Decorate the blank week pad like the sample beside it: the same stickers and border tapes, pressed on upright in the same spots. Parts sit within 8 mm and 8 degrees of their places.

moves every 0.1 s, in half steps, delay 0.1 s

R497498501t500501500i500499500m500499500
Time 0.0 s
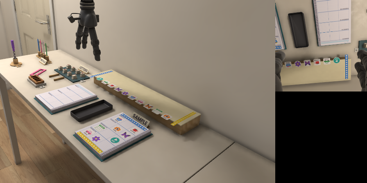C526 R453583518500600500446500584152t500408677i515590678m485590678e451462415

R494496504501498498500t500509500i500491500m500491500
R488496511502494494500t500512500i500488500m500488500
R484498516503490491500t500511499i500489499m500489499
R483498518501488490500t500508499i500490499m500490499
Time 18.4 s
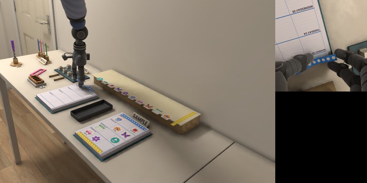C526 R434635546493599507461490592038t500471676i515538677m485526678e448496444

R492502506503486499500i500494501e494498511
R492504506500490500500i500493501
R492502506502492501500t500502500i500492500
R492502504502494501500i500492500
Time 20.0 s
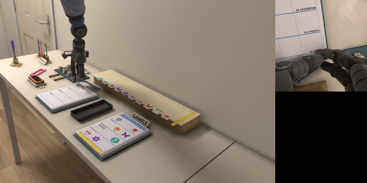C526 R433632547493599508451490587000t500493671i515511674m485509674e447492446

R504494499t500498502i500501501m500501502
R505492498t500497503i500501501m500501502
R503492499t500496503i500502502m500502502
R500496500
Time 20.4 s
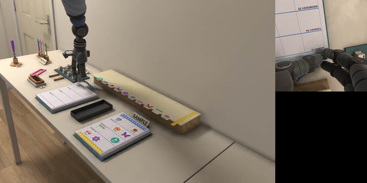C526 R434631547493599508451490587000t500492672i515512676m485510676e448492445

Rt500495502m500501501
Rt500496502
Rt500497502
Rt500499501
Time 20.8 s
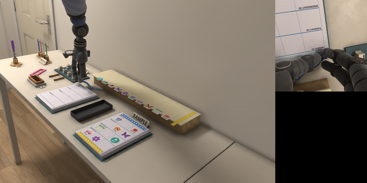C526 R434631547493599508451490587001t500488674i515513677m485511677e448492445

Rm500499500
Rt500501500i500499500
hold
Rm500499500
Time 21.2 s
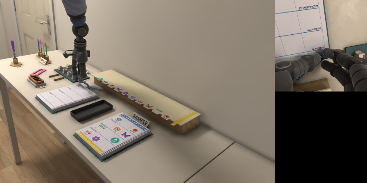C526 R434631547493599508451490587001t500488675i515513677m485511677e448492445

hold
Rm500499500
hold
hold
R496496501
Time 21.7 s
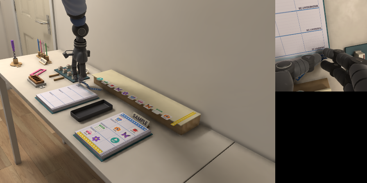C526 R434631547493599508451490587000t500489675i515512677m485510677e448492445

hold
hold
hold
hold
hold
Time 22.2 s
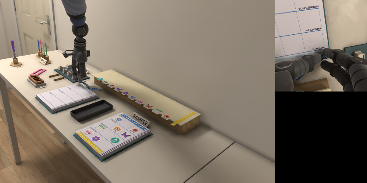C526 R434631547493599508451490587000t500489675i515512677m485510677e448491445

hold
R497494501496500499500t500503499i500498499m500498499
R499490502495500496500t500505499i500496499m500496499
R499488502495500496500t500505499
